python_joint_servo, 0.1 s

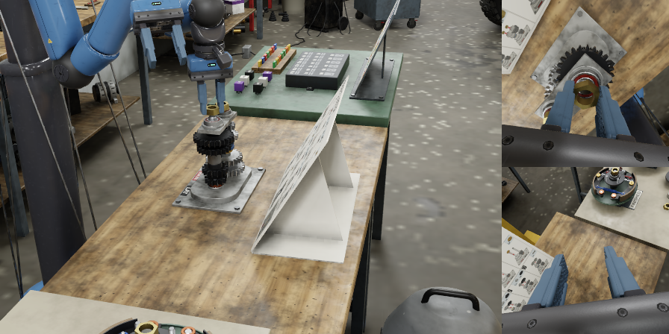R joints 8 6 139 -33 -105 -154, 459 -390 402, 43 -59 -68, -82 -58 0, 48. L joints -46 35 71 0 -106 165, 469 -181 229, 0 0 -100, -87 -50 0, 29. Torso joints 829. Base. Camera 948 -1503 734, -26 87 -43, 96 27 -2
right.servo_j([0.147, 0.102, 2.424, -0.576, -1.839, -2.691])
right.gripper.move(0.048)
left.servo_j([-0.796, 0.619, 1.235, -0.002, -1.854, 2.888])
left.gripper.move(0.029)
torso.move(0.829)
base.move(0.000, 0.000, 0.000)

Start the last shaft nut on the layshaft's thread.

left.servo_j([-0.797, 0.614, 1.222, -0.002, -1.836, 2.889])
left.gripper.move(0.000)
